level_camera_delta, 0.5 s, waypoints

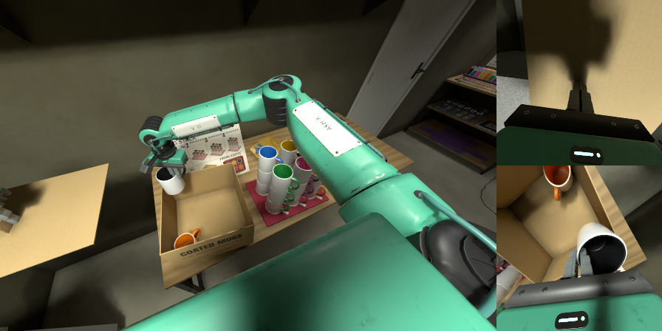R -272 505 399, -1 100 1, -100 -1 7, 6. L -660 446 194, 0 100 -1, 92 0 40, 2. Base. Head -22 48. Camera 804, 0 75 67, 100 0 0

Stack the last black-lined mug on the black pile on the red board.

R590440530500535501494 L501500500500501501498 B500500501
